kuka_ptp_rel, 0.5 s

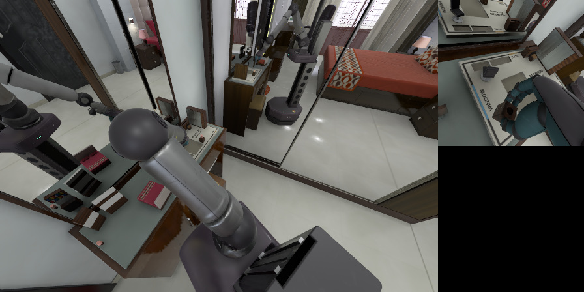R joints -27 38 -40 108 54 16 -18, 571 -46 125, -4 13 -99, 87 -49 -9, 23, tips 15 28 124, 24 66 125, 7 66 125, -10 43 56, -22 42 51. Torso joints 670. Base. Head -38 48. Camera 5 106 775, 53 -41 -75, -61 -79 0

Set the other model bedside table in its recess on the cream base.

PTP_REL {A1 -6.13, A2 12.25, A3 -12.24, A4 -2.69, A5 1.66, A6 5.97, A7 22.35}
GRIP(8.7)
SET_torso({t1 -1.2})
